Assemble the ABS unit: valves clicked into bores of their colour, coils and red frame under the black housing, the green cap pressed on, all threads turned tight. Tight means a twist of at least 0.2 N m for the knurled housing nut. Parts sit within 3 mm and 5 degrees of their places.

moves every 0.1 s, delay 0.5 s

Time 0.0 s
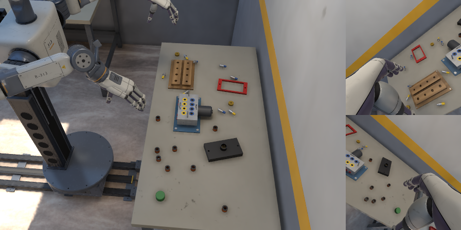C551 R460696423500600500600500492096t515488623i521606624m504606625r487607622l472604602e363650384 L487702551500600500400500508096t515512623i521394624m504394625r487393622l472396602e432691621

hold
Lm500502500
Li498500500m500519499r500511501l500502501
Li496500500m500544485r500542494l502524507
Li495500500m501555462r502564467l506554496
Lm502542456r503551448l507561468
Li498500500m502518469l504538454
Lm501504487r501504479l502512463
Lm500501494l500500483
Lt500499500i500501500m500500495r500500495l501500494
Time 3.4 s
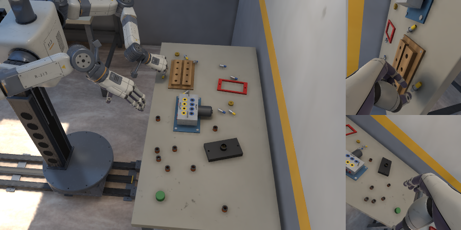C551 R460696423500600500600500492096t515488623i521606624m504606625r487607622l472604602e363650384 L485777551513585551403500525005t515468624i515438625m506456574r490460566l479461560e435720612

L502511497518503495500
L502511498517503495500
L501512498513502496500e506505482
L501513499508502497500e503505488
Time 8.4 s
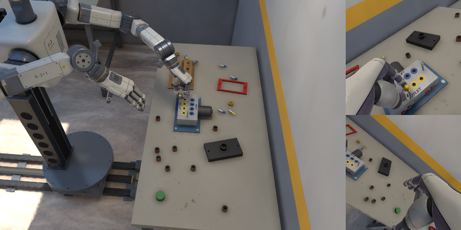C551 R460696424500600500600500492096t515488623i521606624m504606625r487607622l472604602e363650384 L509760489488594468406499533000t515463625i516442626m507456565r490458558l478459553e445725582

L501513501t502488497i502512496
Lt502490497i502511496
Lt501493498i501508498m500500501
Lt501493498i501507498m500500502r500500501l500501501
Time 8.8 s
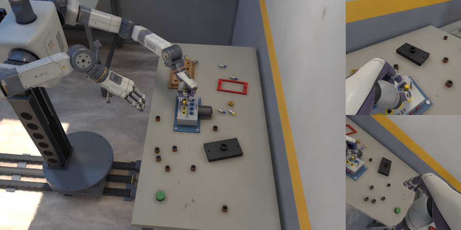C551 R460696423500600500600500492096t515488623i521606624m504606625r487607622l472604602e363650384 L513760478480581445406499534000t515463624i516442626m507455564r490457557l478458552e445730575

L500501501m500500503r500501502
L498504501500500499500l501501502
L497506500500500498500
L497507499
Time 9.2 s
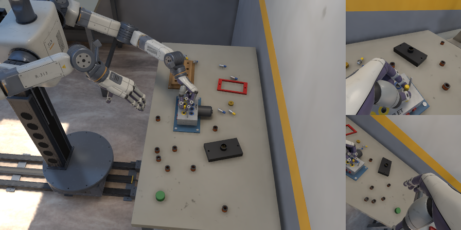C551 R460696424500600500600500492096t515488623i521606624m504606625r487607622l472604602e363650384 L514765478477574436406500533000t515463625i516442626m507455563r490457556l478458551e442736574

L499507500
L500509501
L501510502
L500512500
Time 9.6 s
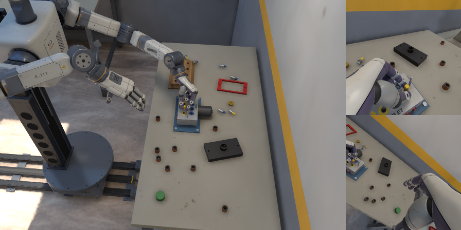C551 R460696423500600500600500492096t515488623i521606624m504606625r487607622l472604602e363650384 L513766478478574436406500533000t515463625i516441626m507456565r490458558l478459553e442736575

L499513499t499491497i501509497
L500511500t499490497i502510497m500500499r500499499l500500499
L501509504t499489496i502511496m500500498r500499498l500499499
L500508502i502512496l500499498
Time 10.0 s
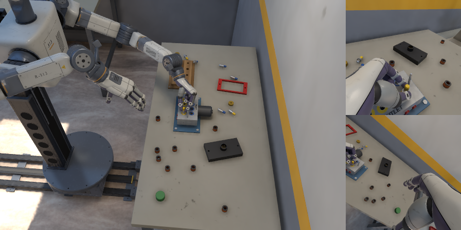C551 R460696423500600500600500492096t515488623i521606624m504606625r487607622l472604602e363650384 L513769478479574436406502533000t515463625i516442626m507455566r490458559l479459553e441738575

L499507500t498488495i502514495m500500498
L499504498r500499499
L499501499
hold
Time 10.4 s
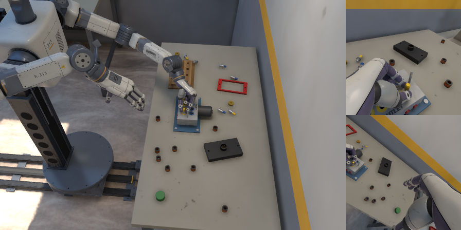C551 R460696424500600500600500492096t515488623i521606624m504606625r487607622l472604602e363650384 L513770478479574436406502533000t517463625i516442626m507455566r490458558l479459553e440739574

L499501499
hold
hold
Lt499491498i501510497
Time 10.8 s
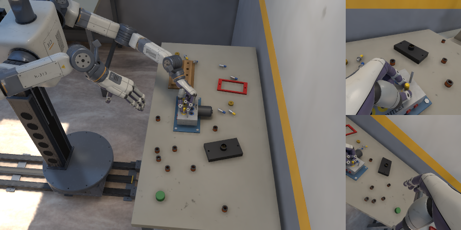C551 R460696424500600500600500492096t515488623i521606624m504606625r487607622l472604602e363650384 L513771478479574436406502533000t517462624i517442626m507455563r490457557l478458551e440739574

L500499500t500498499i500503499
L500494500t500501500i500499500
L500487500t500503500i500497500
L500481499t501504500i500495500
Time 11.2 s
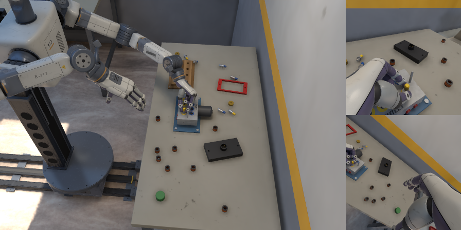C551 R460696424500600500600500492096t515488623i521606624m504606625r487607622l472604602e363650384 L513770478479574436406502533000t516462624i517442626m507455563r490457556l478458551e440738575

L500478500501499500500i500496500
L499473500503496500500t500502500m500500501r500501501l500500501e508483506
L499468504506493501500i499500500m500500504r500502504
L499472519508491501500t499501500i499501499m500500506r500500504l501502505
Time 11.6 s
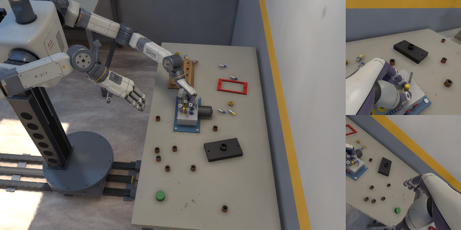C551 R460696423500600500600500492096t515488623i521606624m504606625r487607622l472604602e363650384 L513770478479574436406501533001t516464624i516441626m507455563r490457556l478458551e440738575

L500484536510489502500m500503506r500500504l500501503
L501496550510488502500m499501506r500500504l501503504
L501505554510488502500m499500505r500501502l501502503
L500511556510488502500r500500502
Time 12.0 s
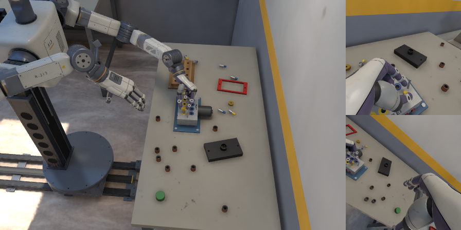C551 R460696423500600500600500492096t515488623i521606624m504606625r487607622l472604602e363650384 L513761478480575437405501531007t516468624i516436626m507455563r490457557l478458551e442734576

L500511554510489502500r500500502e490496534
L500511554509489502500m500500501l500500501e490495532
L501510555509489501500e489494531
L501511556510489501500r500501501l500499501
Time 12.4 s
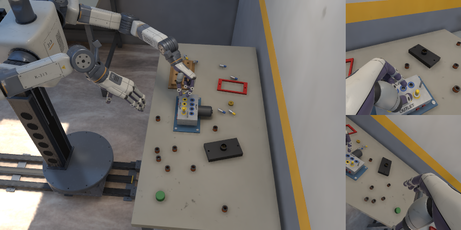C551 R460696423500600500600500492096t515488623i521606624m504606625r487607622l472604602e363650384 L513754490487582444401496517006t516468624i516437625m507458570r490458562l478460555e443728586

L501510555510489502500
L501511555510489502500l500499501
L501511554509489502500r500501501
L501511554510489502500
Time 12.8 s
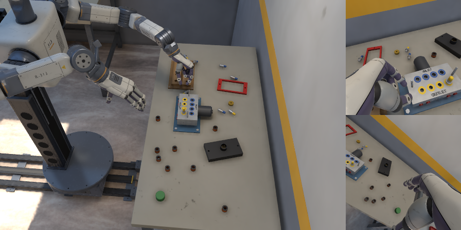C551 R460696423500600500600500492096t515488623i521606624m504606625r487607622l472604602e363650384 L513758513494589454400493500007t515468624i516437625m506457574r490458564l479462558e439727599

L501511555510489502500e489493520
L501511555510489501500e489492519
L501510555509489501500
L501511555509488502500
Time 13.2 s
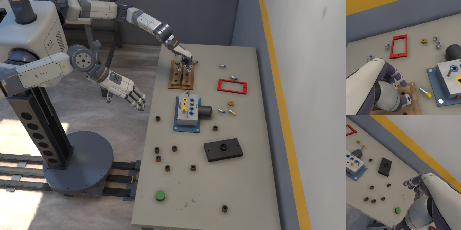C551 R460696424500600500600500492096t515488623i521606624m504606625r487607622l472604602e363650384 L514763536498594465402492483006t515468624i516437625m506457574r490459565l479461559e434726610

L501511555510488502500
L501511553510489502500
L501511550509490501500
L501515539508491501500e496499505
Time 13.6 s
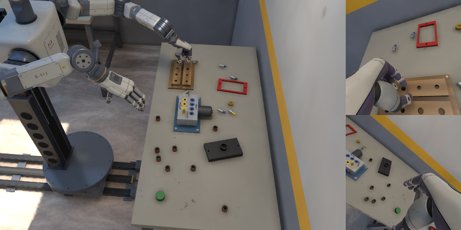C551 R460696423500600500600500492096t515488623i521606624m504606625r487607622l472604602e363650384 L514767558501598478406493467006t515468624i516437625m506457574r490460566l479461560e429724618

L501518524507492501500e500500500
L501513511e502502497
hold
L500500500
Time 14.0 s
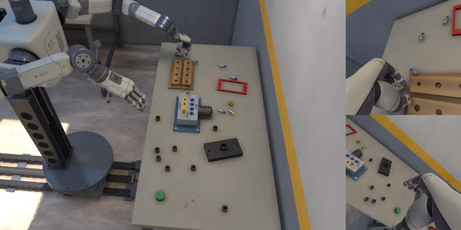C551 R460696423500600500600500492096t515488623i521606624m504606625r487607622l472604602e363650384 L514771580501600491412496452006t515468624i516437625m506457574r490460566l479461560e425723624

hold
hold
L503508502500503500500t499504500i499497500
L506514504500506500500
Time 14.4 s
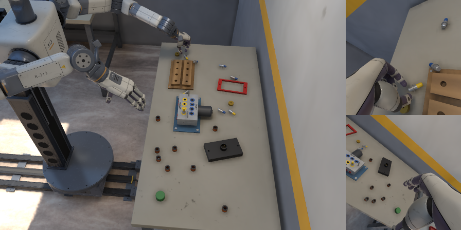C551 R460696424500600500600500492096t515488623i521606624m504606625r487607622l472604602e363650384 L514777592500600499418500443006t515468624i516437625m506457574r490460566l479461560e424723625

L506516505500506500500t500503500
L505513503500504500500t500501500i500499500
L503511501
L501510500
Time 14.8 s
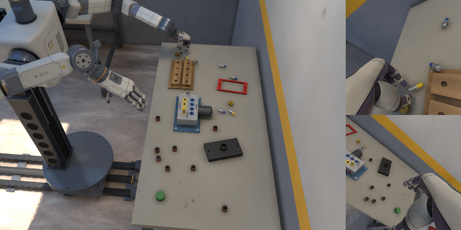C551 R460696424500600500600500492096t515488623i521606624m504606625r487607622l472604602e363650384 L514777592500600500418500443006t515468624i516437625m506457574r490460566l479461560e424723624

L500506500
hold
hold
L500500500501500500500t500494500i500504500
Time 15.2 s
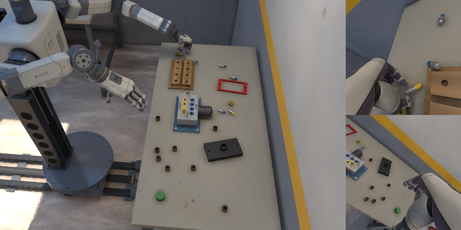C551 R460696424500600500600500492096t515488623i521606624m504606625r487607622l472604602e363650384 L517783594500600500414500449011t515472624i515435625m506457574r490460566l479461560e424725624

hold
Li500504500
L500500500499500500500t500495500i500504500
Lt500495500i500504500
Lt500495500i500504500
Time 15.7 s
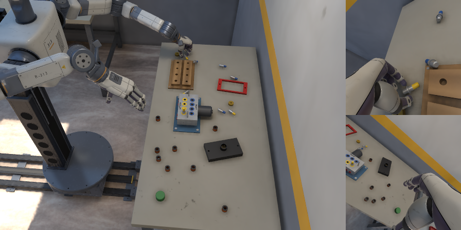C551 R460696423500600500600500492096t515488623i521606624m504606625r487607622l472604602e363650384 L517785594500600500414500449011t515472624i515435625m506457574r490460566l479461560e424726623

Lt500499500i501505500
Lt501496499i501504499
Lt501491497i501508497m500500498r500500498l500500498
L500500500t501487495i501510495m500500497r500500497
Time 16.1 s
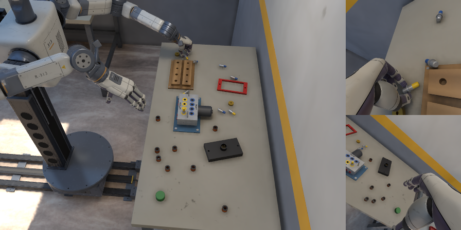C551 R460696423500600500600500492096t515488623i521606624m504606625r487607622l472604602e363650384 L517785594500600500414500449003t515466625i516439625m506457574r490460566l479461560e424726623

L500496500m500500497l501500497
L500491500t501492498i501507498m500500497r500500497
L500482500500503499500t501496499i501504499m500500497r500500497l501499497
L499475498500507500500m500500497
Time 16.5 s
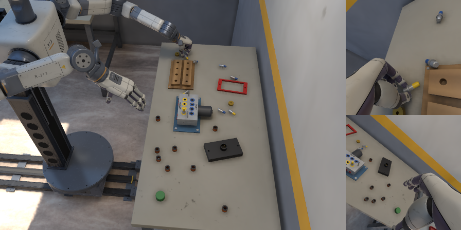C551 R460696423500600500600500492096t515488623i521606624m504606625r487607622l472604602e363650384 L517785594500600500414500449000t515465625i516442626m506457574r490460566l479461560e424726623

L497470489500512500500m500500497r499499498
L493469477500516500500l499499499e499487507
L489481461500518500500e501491503
L485493450500518500500
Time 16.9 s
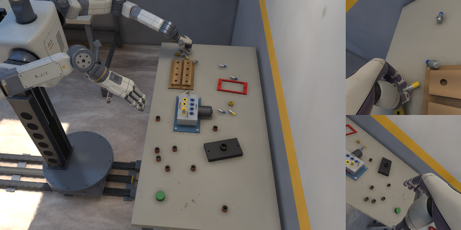C551 R460696424500600500600500492096t515488623i521606624m504606625r487607622l472604602e363650384 L517784594500600500414500449000t515463624i516442625m506456571r491460563l479461557e424725624

L483502442500518500500i500504499r500499499
L483503442500517500500
L483503442500518501500
L482503442500518501500e512505484
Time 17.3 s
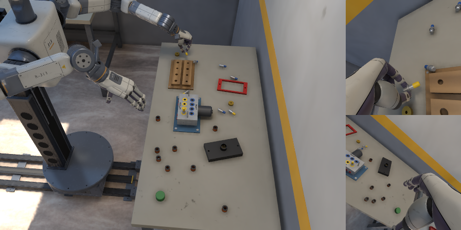C551 R460696424500600500600500492096t515488623i521606624m504606625r487607622l472604602e363650384 L515773590500600500407500462000t515463624i516442625m506456567r490459560l479460554e423721627

L483502443499517500500e513504483
L483502443499517500500e513505481
L483502442500518500500e514507477
L483502443500518500500e515505475
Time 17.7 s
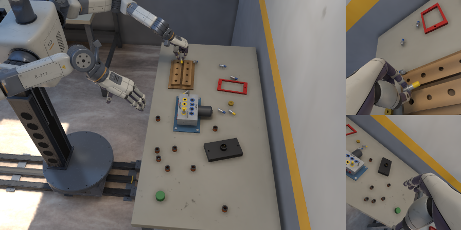C551 R460696423500600500600500492096t515488623i521606624m504606625r487607622l472604602e363650384 L509772568500600500401500486000t515463624i516442625m506456567r490459559l478459554e425722624

L483503442500518500500
L484504445499517500500
L487514457499516500500
L491525472500515500500
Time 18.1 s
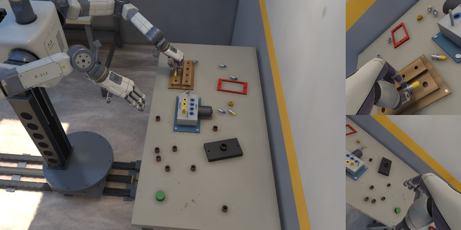C551 R460696423500600500600500492096t515488623i521606624m504606625r487607622l472604602e363650384 L502773545500600500401500510000t515463624i516442625m506456567r490458559l478459554e430724617

L496526488500511500500
L498520496499506500500
L500513501499502500500t500494498i501506498m500500499
L500509501t500496499i501505499
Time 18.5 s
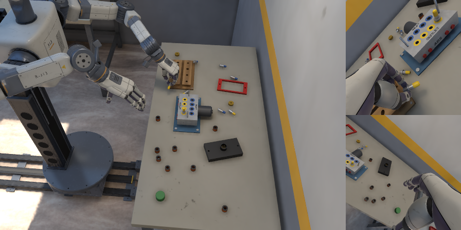C551 R460696423500600500600500492096t515488623i521606624m504606625r487607622l472604602e363650384 L496774522500600500406500534000t515463624i516442625m506456567r490458559l478459554e436727606

hold
L500502500
Lt501495498m500500501
hold
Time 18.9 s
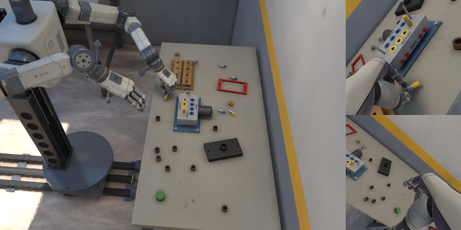C551 R460696424500600500600500492096t515488623i521606624m504606625r487607622l472604602e363650384 L494783515500600500413500549000t515463624i516442625m506456567r490458559l478459554e436731602

hold
Lt500498499i500502499
L500499500t500500501i500501500m500500499
Lt500502501i500498500
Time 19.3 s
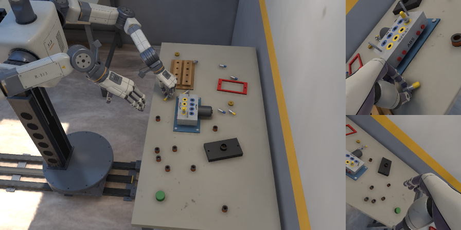C551 R460696423500600500600500492096t515488623i521606624m504606625r487607622l472604602e363650384 L493785515500600500413500549000t515464625i516442626m506456566r490458559l478459554e436732602

L500499500501500499500t500504500i500496500
L499501498507501496500t500508499i499492499m500500502r500500502l500500501
L498502495513501493500i499493500r500502503l501502503e509496485
L496502493517501490500i499496500r500502503l501501503e511495480
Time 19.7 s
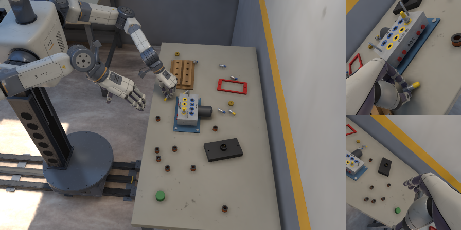C551 R460696423500600500600500492096t515488623i521606624m504606625r487607622l472604602e363650384 L494785515500600500413500549000t515464624i516442626m506456567r490458559l478459554e436732602

L496501494518501489500t500501500m500500502r500501503l501501503
L496502494518501489500m500500502
L497502494517501490500m500500502r500500502l500500502
L497502494517501490500m500500502r500500502
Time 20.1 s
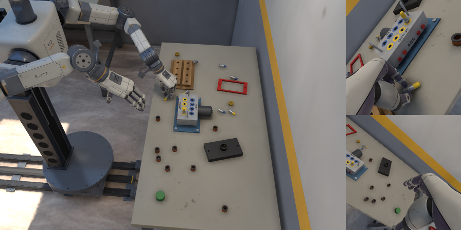C551 R460696424500600500600500492096t515488623i521606624m504606625r487607622l472604602e363650384 L494785515502600503413500549006t515468624i516438625m506456567r490458560l478459554e436732601

L497503494517501490500m500500502l500500501
L497503494518501490500m500500502
L497503495518501490500m500500502
L497504495518501489500m500500502
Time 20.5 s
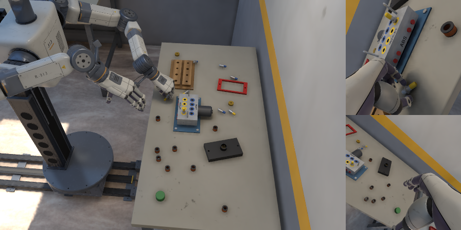C551 R460696423500600500600500492096t515488623i521606624m504606625r487607622l472604602e363650384 L493785514516595526414501551012t515472624i515434625m506456569r490460564l479461558e440731593

L497504495517501489500i500501500m500500502e504499472
L497505495517501490500
L497505495516501491500
L498504496511501494500
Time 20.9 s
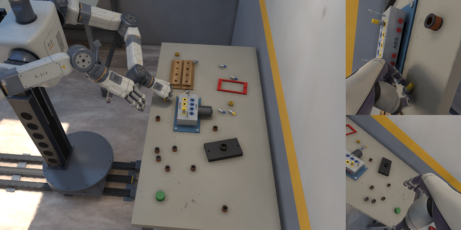C551 R460696424500600500600500492096t515488623i521606624m504606625r487607622l472604602e363650384 L492786512529583547415501552012t514472624i515434625m506457572r490460565l478461559e443731583

Lt501500501
hold
L500501501
Lt502501500
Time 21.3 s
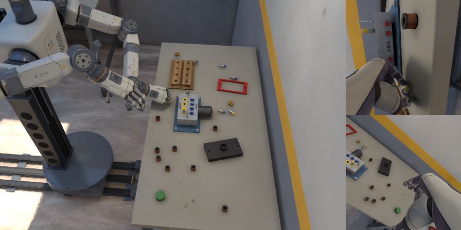C551 R460696424500600500600500492096t515488623i521606624m504606625r487607622l472604602e363650384 L491786511541565564415501553012t514472624i515434625m507457574r490460565l478461559e444731572

L500501501500500500500t501494500i501506500
hold
L500501500t501494500i501506500
Lt501494500i501507500
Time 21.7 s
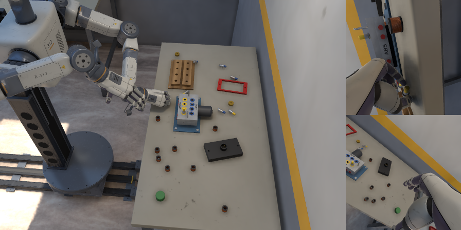C551 R460696423500600500600500492096t515488623i521606624m504606625r487607622l472604602e363650384 L491787510545555570416500554011t514472625i515434625m507457574r490460565l478461559e444731568

Lt501494500i501507500
L500502500499500501500t500494499i501508499
Lt500497499i501506499
L500502501t501493498i502509497m500500499
